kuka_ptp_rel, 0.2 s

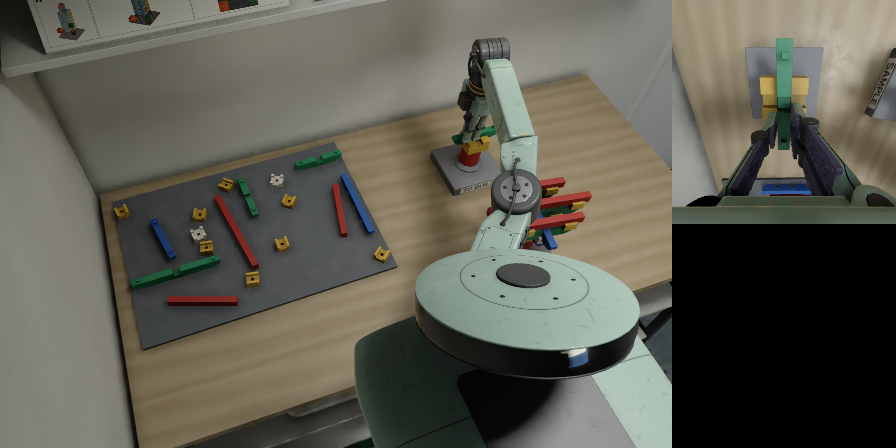R joints 54 107 -96 41 -74 99 78, 797 -367 155, 0 0 -100, -100 0 0, 15. Torso joints 612. Base. Camera -95 323 1250, 54 -20 -81, -33 -94 1

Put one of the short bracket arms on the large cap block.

PTP_REL {A1 0.02, A2 -0.19, A3 -0.06, A4 0.19, A5 -0.05, A6 -0.21, A7 0.13}
GRIP(0.3)
